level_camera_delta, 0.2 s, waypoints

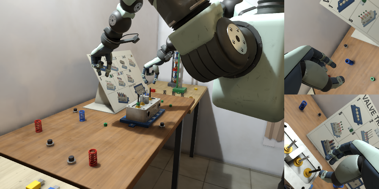R 42 196 912, 0 100 1, -94 0 35, 23, tips 12 22 104, 19 57 105, 5 57 105, -8 34 56. L -139 133 741, 1 100 0, 81 -1 -59, 13, tips 12 -21 104, 13 -57 106, 5 -36 62, -8 -33 55. Base. Camera 350, 1 27 96, 100 -3 0

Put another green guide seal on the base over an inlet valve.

R521523545500499500501t500500500i500500500m500500500r500500500 L500500500t500500500i500500500m500500500r500500500 B500500500
